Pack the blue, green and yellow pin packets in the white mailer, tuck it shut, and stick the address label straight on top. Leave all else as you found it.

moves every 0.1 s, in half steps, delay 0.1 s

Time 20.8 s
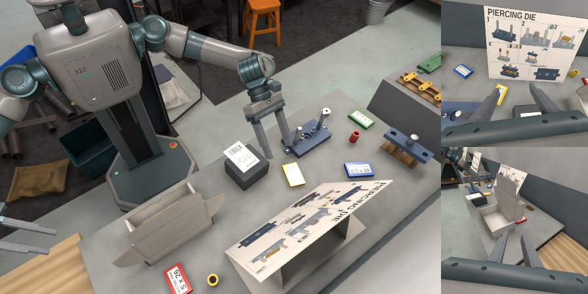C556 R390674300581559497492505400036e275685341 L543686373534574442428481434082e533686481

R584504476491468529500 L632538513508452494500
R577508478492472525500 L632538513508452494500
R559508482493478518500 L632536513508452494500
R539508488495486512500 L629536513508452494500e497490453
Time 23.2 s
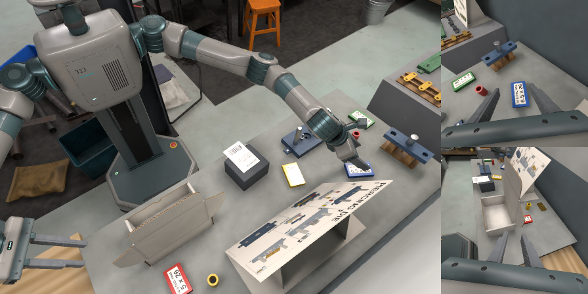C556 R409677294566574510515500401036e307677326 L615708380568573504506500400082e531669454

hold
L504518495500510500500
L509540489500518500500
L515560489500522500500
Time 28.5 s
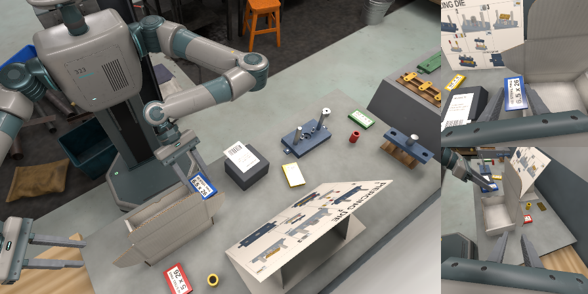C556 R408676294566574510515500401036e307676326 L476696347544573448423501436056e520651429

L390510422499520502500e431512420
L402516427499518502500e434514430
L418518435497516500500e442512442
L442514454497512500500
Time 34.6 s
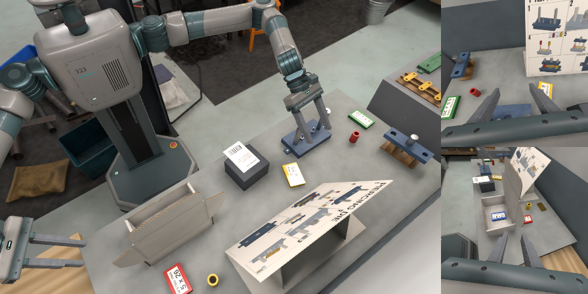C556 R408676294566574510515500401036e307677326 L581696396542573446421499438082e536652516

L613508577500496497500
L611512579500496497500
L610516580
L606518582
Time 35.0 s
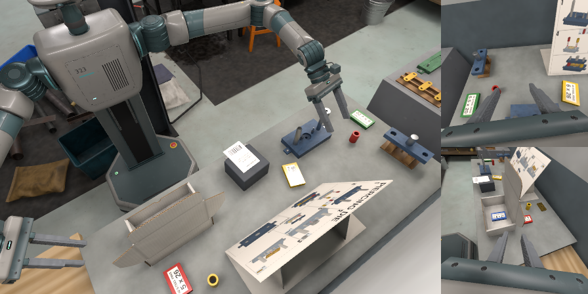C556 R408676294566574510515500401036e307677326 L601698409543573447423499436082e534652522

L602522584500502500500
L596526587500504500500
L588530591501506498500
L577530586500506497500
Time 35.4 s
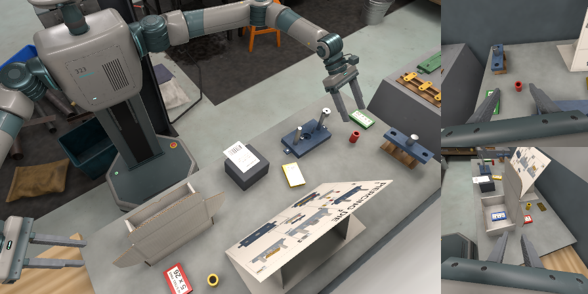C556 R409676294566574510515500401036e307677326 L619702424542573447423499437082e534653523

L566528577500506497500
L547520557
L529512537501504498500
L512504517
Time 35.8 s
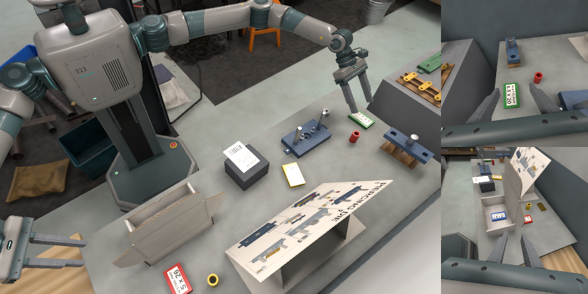C556 R409676294566574510515500401036e307677326 L632708437541573445420499440082e534655523

hold
hold
hold
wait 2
L496496499
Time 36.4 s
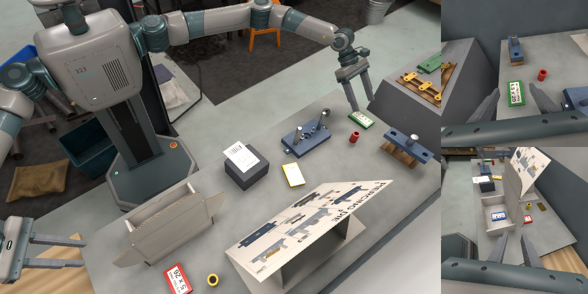C556 R409676294566574510515500401036e307677326 L634709440541573445420500441082e534655522

hold
L496496499
L496496499
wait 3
L501516496
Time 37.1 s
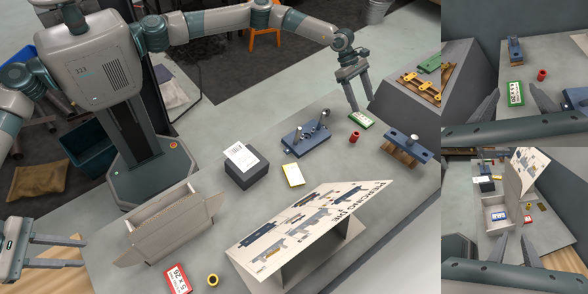C556 R409676294566574510515500401036e307677326 L633708439541573445420500441082e534655522

L506538489
L511558483
L515564481e513518453
L512560482
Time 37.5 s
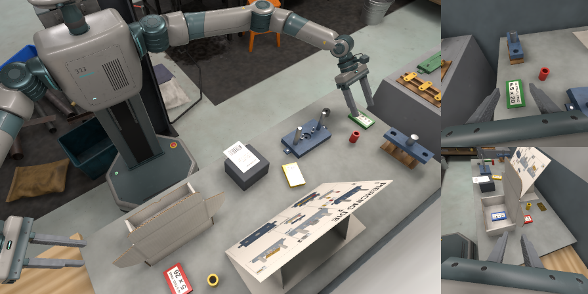C556 R409676294566574510515500401036e307677326 L635716437540573445420500441082e535657519

L509548486
L505530491
L501516496
L500504497
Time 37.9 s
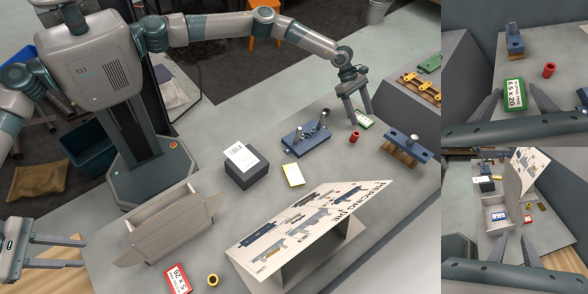C556 R409676294566574510515500401036e307677326 L637724435540573445420500441082e536660513

hold
hold
L496496502500500500465
hold
hold
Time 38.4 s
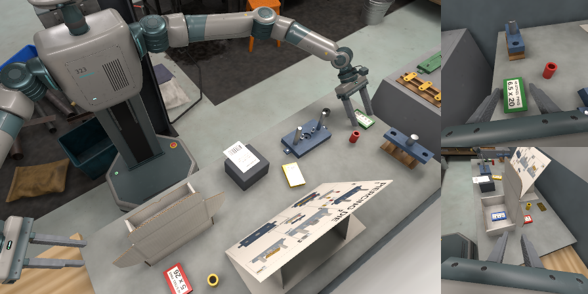C556 R409676294566574510515500401036e307677326 L637725434541573445420500441082e536660513

hold
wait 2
L484474497
L469448493
L450414485
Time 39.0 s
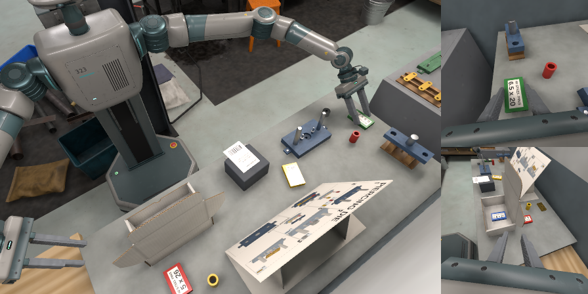C556 R409676294566574510515500401036e307677326 L637724434540573445420500441056e536660513

L434392479
L422386472
L419388467
L414396460
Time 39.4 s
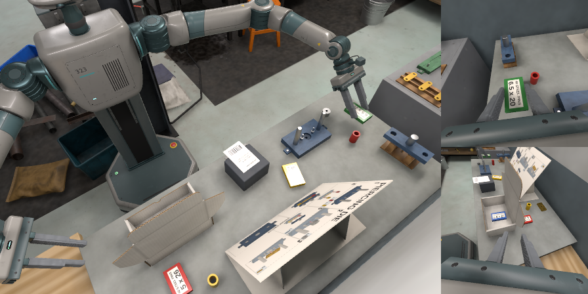C556 R408676294566574510515500401036e307677326 L627709431541573445420500440056e534654523

L408406455499504502500
L397418449
L391432444500506500500
L385448439
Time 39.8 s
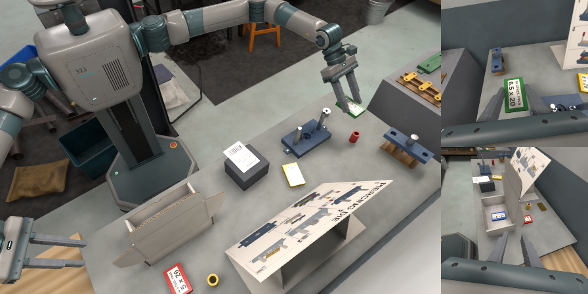C556 R409676294566574510515500401036e307677326 L612693424540573445419500441056e532652528

L380462435500504500500
L379476434499504502500
L377484432499504502500
L376494434e509494471
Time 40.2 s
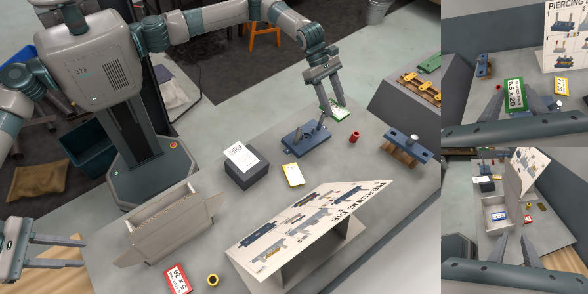C556 R409676294566574510515500401036e307677326 L592686413540573444418500443056e532651528

L376500434500504500500e511494465
L377504432e514492455
L379506434e516492446
L379508434e518496437
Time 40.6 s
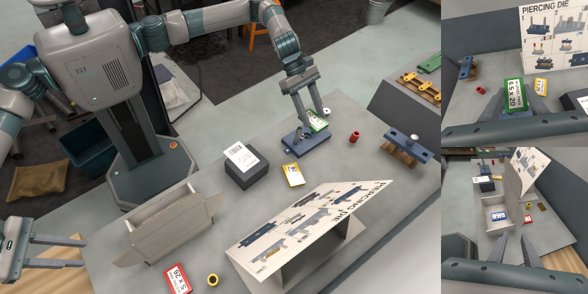C556 R409676294566574510515500401036e307677326 L571686401539573444417500444056e534650523

L380508435499502502500e517498429
L380510435e516496420
L380508435e515494409
L379508434500502500500
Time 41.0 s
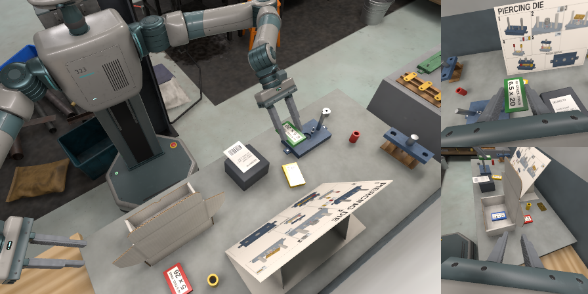C556 R408676294566574510515500401036e307677326 L551688389538573443417500444056e537649511

L379508434
L379510434500504500500
L381508433
L381508433e495498371
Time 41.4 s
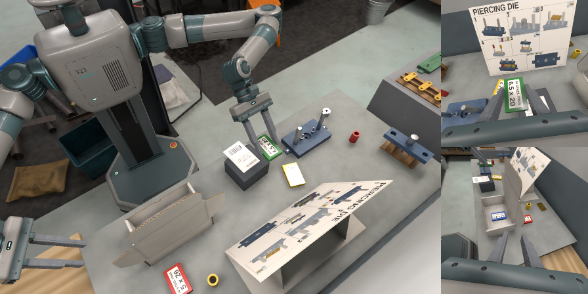C556 R408676294566574510515500401036e308677326 L530690377537573443416500445056e539648494

L380508432e487498362
L380508432e480492361
L380508432
L381506433
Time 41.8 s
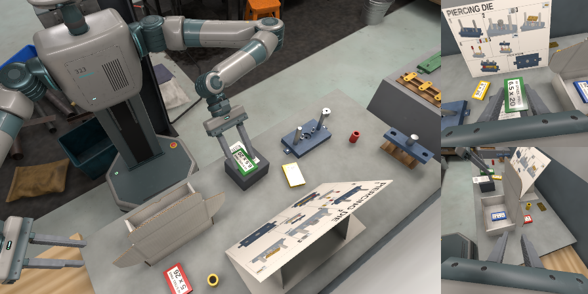C556 R408676294566574510515500401036e307677326 L510692365537573443416500446056e537648471

L381506433500502500500
L381508433e444502363
L383510432e438502368
L384512430497502500500e428502373
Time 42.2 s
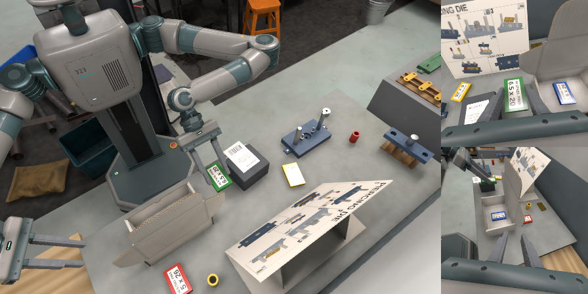C556 R408676294566574510515500401036e307677326 L489694353537573443416500446056e529648446

L384512430
L387516430499504502500
L390516430500504500500
L400518433
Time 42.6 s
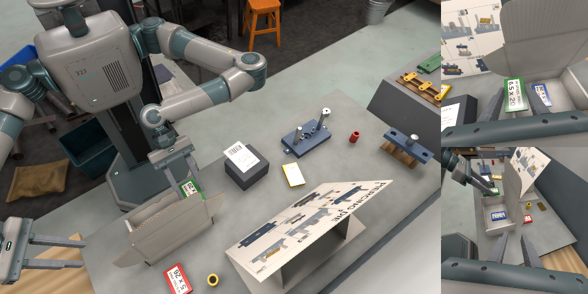C556 R408676294566574510515500401036e308677326 L469697340536573442415500447056e517649425

L413518442498504499500
L439514458
L462508474
L482502490e484502484
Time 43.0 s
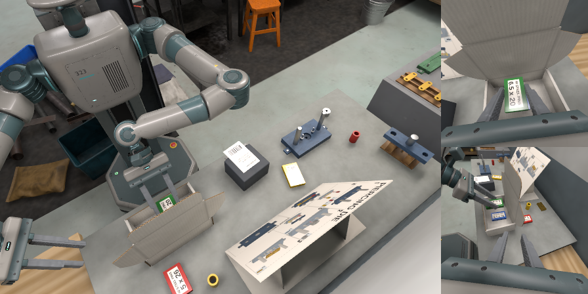C556 R408676294566574510515500401036e308677326 L454700329536573442414501448056e504652410

L494498498e495496496
hold
hold
hold
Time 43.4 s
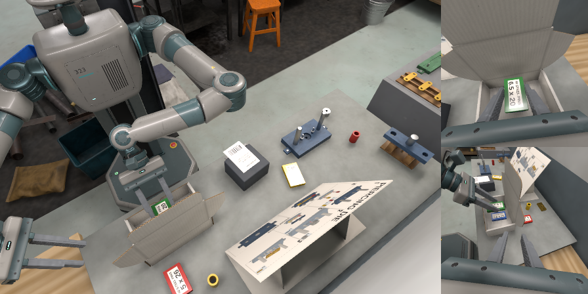C556 R408676294566574510515500401036e307677326 L451701327535573441414500449056e502651409

hold
hold
L501496506
L502496507
hold
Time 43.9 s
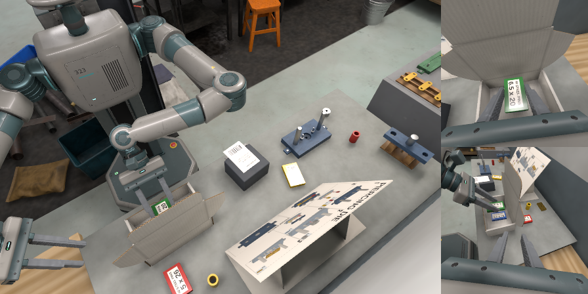C556 R408676294566574510515500401036e307677326 L451701327535573441414500449056e502651409

hold
hold
L503520500
L505544497500498500500
L508570494
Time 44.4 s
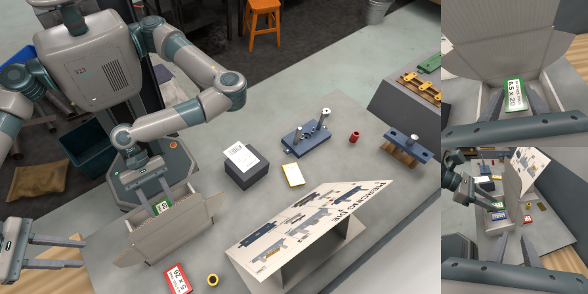C556 R408676294566574510515500401036e307677326 L452702327535573441414500449056e502652409

L509578492500498500500
L507574495
L504558498
L500534503
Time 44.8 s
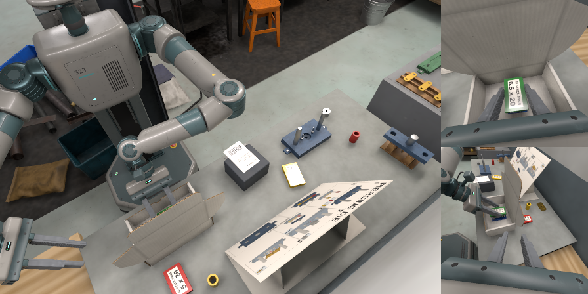C556 R408676294566574510515500401036e307677326 L453715326536573442415500448056e501660409

L500518503499500502516
hold
hold
hold
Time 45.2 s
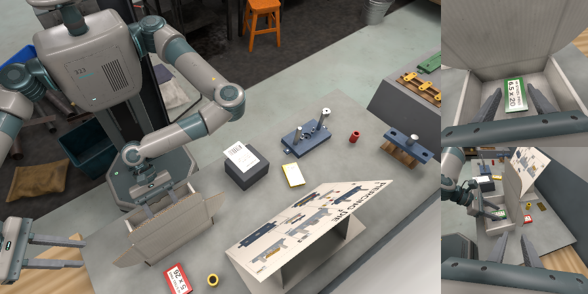C556 R408676294566574510515500401036e307677326 L453720325535573442415500448072e501664409

hold
hold
L506474508503500500500e506478502
L514446514503502500511e515460510
L525412520504506501500e529440521
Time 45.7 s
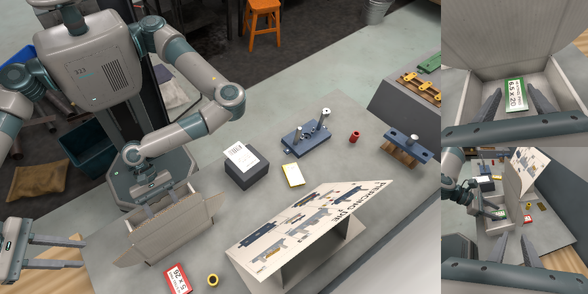C556 R408676294566574510515500401036e307677326 L454718326535574442415500448072e502663409

L535398529507508504500e542434534
Re507506498 L556404539509510505500e556436554
L574422548509510505500
L594448559509510505500
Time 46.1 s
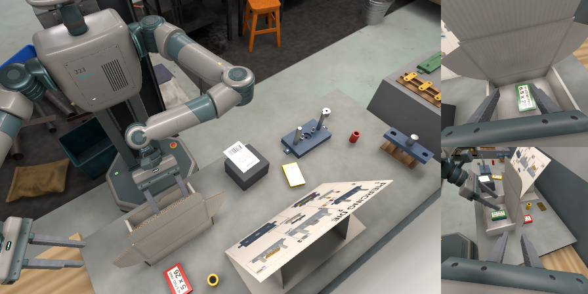C556 R408676294566574510515500401036e307677326 L461702331531576444412501452083e508652415

L606470564509508505500
L614486566509508502500
L617494563509508502500e571498615
L619498560507508504500e561496615
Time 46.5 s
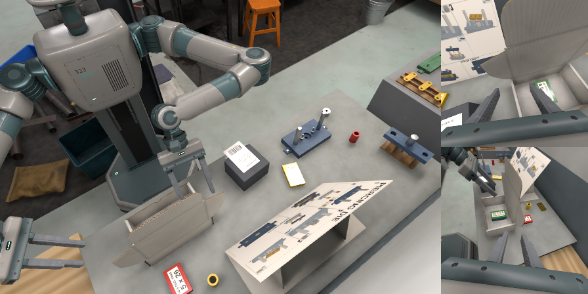C556 R408676294566574510515500401036e307677326 L479697341527580446410501457083e522648432

L621498558507508504500
L620500555507508504500
L623500552507508504500
L624502551507506504500
